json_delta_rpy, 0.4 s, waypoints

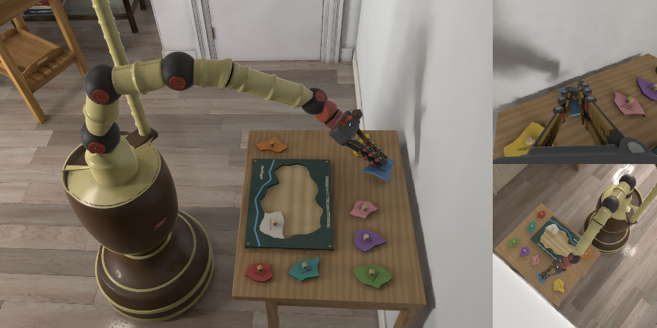R 780 503 87, 81 16 -56, 20 -98 1, 13. Camera 1145 -432 1239, -46 45 -77, 76 65 -8

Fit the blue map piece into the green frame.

{"arm": {"position": {"x": -35.9, "y": -123.5, "z": 3.9}, "rotation": {"roll": -0.3, "pitch": -0.2, "yaw": -23.8}, "grip": 0.00}}
